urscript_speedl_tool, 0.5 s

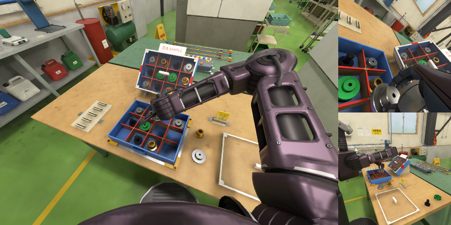R -57 419 324, 1 99 13, -37 -11 92, 29, tips 12 18 104, 20 59 105, 5 60 106, -8 36 47, -18 35 43. Base. Head 0 52. Camera 528, 0 79 62, 100 0 0

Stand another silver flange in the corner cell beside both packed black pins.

speedl(in_tool([0.239, 0.004, -0.018, -0.01, 0.03, -0.17]), a=5)
rq_move(211)
set_thumb([0.000, 0.000, 0.000])
set_index([0.000, 0.000, 0.000])
set_middle([0.000, 0.000, 0.000])
set_ring([0.000, 0.000, 0.000])
set_little([0.000, 0.000, 0.000])
set_base([0.000, 0.000, 0.000])
set_head([0.00, 0.00])
